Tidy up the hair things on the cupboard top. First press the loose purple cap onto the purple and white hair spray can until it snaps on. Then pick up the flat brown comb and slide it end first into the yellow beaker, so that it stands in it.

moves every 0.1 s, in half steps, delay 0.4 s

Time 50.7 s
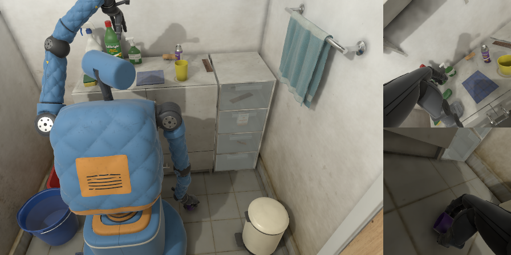C541 R489869467489599494587513547045t517516624i526577625m506577625r487540567e482743447 L414600532500600495508495400096t517513622i529394623m506393625r482393621e357598489

Rm500493498r500500497
Rt501515497i499490499m500491498r500500497
Rr500500497
Rr500500497
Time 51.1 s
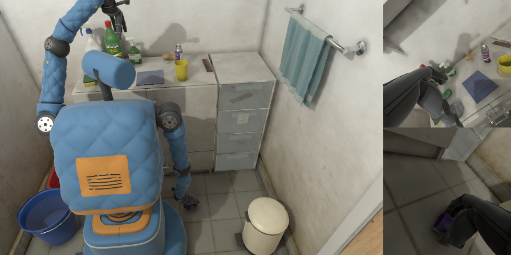C541 R489869467489599494587513547043t517518623i526577624m506576625r487540565e482743447 L414600532500600495508495400096t517513622i529394623m506393625r482393621e357598489

R501492499
R508476500503504497500r500501497
R515458502504506493500
R514444503502504496500
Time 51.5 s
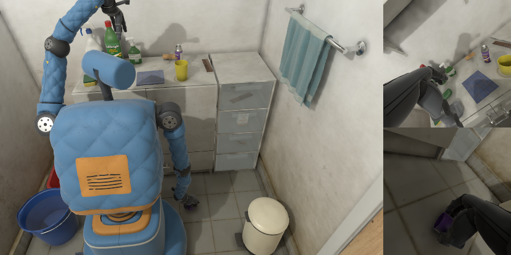C541 R489869467489599494587513547041t516518623i526576625m506576624r487540561e482743447 L414600532500600495508495400096t517513622i529394623m506393625r482393621e357598489

R511436506r500501498
R508432509498498504500e575466471
R499432520498488513500e581460487
R490436531499476520500
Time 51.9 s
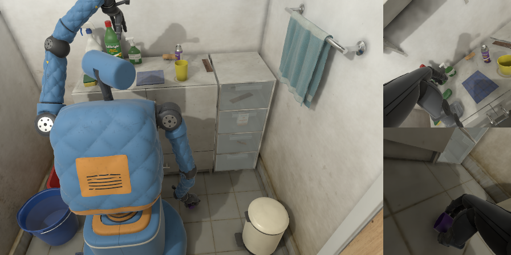C541 R491863468491600496589510545041t516518623i526576625m506575624r487541558e490741441 L414600532500600495508495400096t517513622i529394623m506393625r482393621e357598489

R485448536502472523500
R483460538506472524500
R482466539508472523500
R480470538509472522500
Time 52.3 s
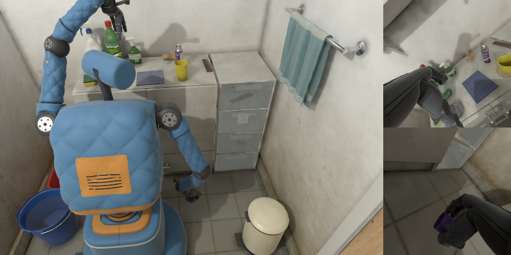C541 R492848471486599494585516550041t516518623i526576625m506575624r487542557e507733434 L414600532500600495508495400096t517513622i529394623m506393625r482393621e357598489

R479470536512472522500
R480468535512472522500
R480468535512472519500
R480468532514472517500
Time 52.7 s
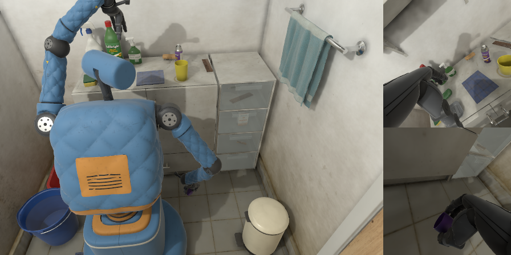C541 R488840480470595493569527568041t516518623i526576625m506575624r487542557e519726436 L414600532500600495508495400096t517513622i529394623m506393625r482393621e357598489

R482468528515472519500
R484466526515472519500
R484464526516474518500
R482462525518474519500
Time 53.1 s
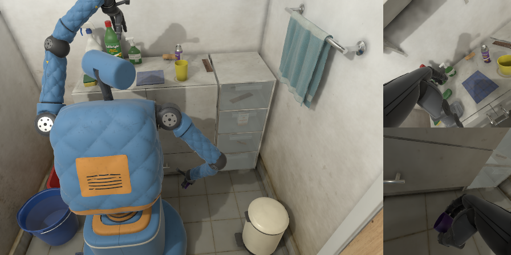C541 R483834488458590493548529583041t516518623i526576625m506575624r487542557e525722439 L414600532500600495508495400096t517513622i529394623m506393625r482393621e357598489

R485460519516474518500
R488460517518474516500
R487458515519472518500t502516497r500501500
R491458511518474516500e480512475
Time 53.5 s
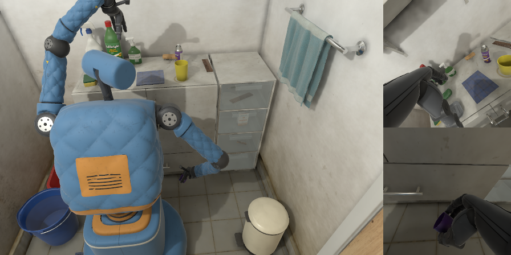C541 R478826494447584494525523594041t516518623i526576625m506575624r487542557e528719439 L414600532500600495508495400096t517513622i529394623m506393625r482393621e357598489

R493456510518474516500
R493454507519474518500
R496452507519474518500
R497452503519474518500
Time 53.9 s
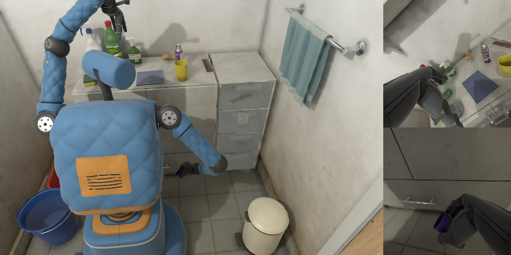C541 R475817498438578492502511599041t516518623i526576625m506575624r486542556e526720432 L414600532500600495508495400096t517513622i529394623m506393625r482393621e357598489

R499450501521474516500
R500450500519476518500
R504450496519476518500
R506448492519474518500
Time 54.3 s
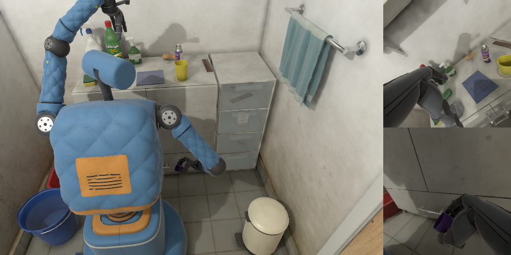C541 R474807499430571489481496598041t516518623i526576625m506575624r486543556e524721430 L414600532500600495508495400096t517513622i529394623m506393625r482393621e357598489

R509446492519474518500
R510448490521476516500
R512454489518480516500
R512460489515482513500
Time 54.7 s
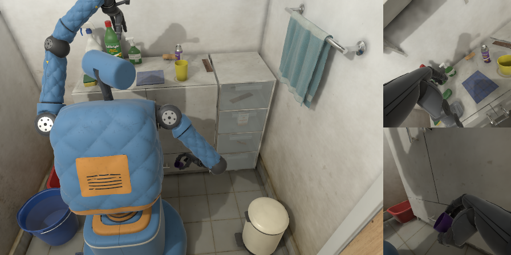C541 R474796499424563486464478591041t516518623i526576625m506575624r486543556e525720431 L414600532500600495508495400096t517513622i529394623m506393625r482393621e357598489

R507470490511486509500
R503480494507492507500
hold
hold
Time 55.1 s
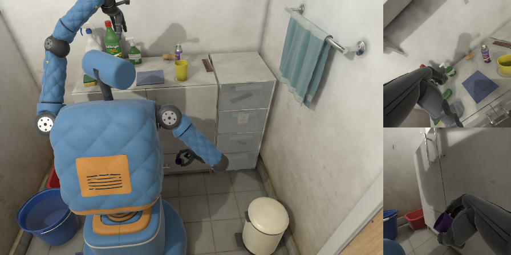C541 R477786496419556481454460579041t516518623i526576625m506575624r486543556e527719434 L414600532500600495508495400096t517513622i529394623m506393625r482393621e357598489

hold
hold
hold
R500498497
hold
